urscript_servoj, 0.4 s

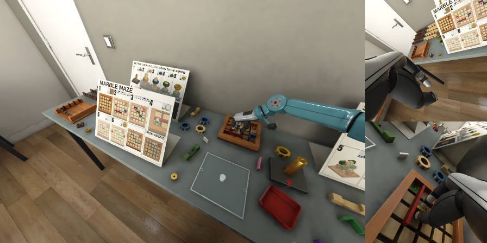R joints 89 70 -94 81 116 -45 -48, 550 -404 38, 2 1 -100, 72 70 2, 0, tips 16 36 124, 17 56 126, 7 44 68. L joints 29 82 31 122 90 -105 28, 381 423 327, 0 0 -100, -100 0 0, 6, tips 15 -31 124, 16 -62 125, 6 -44 74. Torso joints 237. Base. Head -14 41. Camera 179 -21 499, 73 -18 -66, -24 -97 0
servoj([1.5560, 1.2223, -1.6422, 1.4155, 2.0271, -0.7782, -0.8303]) # right
rq_move(255) # right
set_thumb([0.016, 0.036, 0.124]) # right
set_index([0.017, 0.056, 0.126]) # right
set_middle([0.007, 0.044, 0.068]) # right
servoj([0.5131, 1.4231, 0.5469, 2.1284, 1.5693, -1.8342, 0.4948]) # left
rq_move(238) # left
set_thumb([0.015, -0.031, 0.124]) # left
set_index([0.016, -0.062, 0.125]) # left
set_middle([0.006, -0.044, 0.074]) # left
set_torso([0.237])
set_base([0.000, 0.000, 0.0000])
set_head([-0.2459, 0.7167])

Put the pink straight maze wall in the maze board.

servoj([1.6053, 1.2661, -1.6237, 1.4767, 1.9905, -0.8311, -0.7705]) # right
rq_move(237) # right
set_thumb([0.016, 0.031, 0.124]) # right
set_index([0.016, 0.063, 0.126]) # right
set_middle([0.007, 0.043, 0.071]) # right
servoj([0.5134, 1.4222, 0.5480, 2.1289, 1.5694, -1.8357, 0.4949]) # left
rq_move(237) # left
set_index([0.015, -0.061, 0.125]) # left
set_middle([0.007, -0.044, 0.074]) # left
set_base([0.000, 0.000, -0.0003])
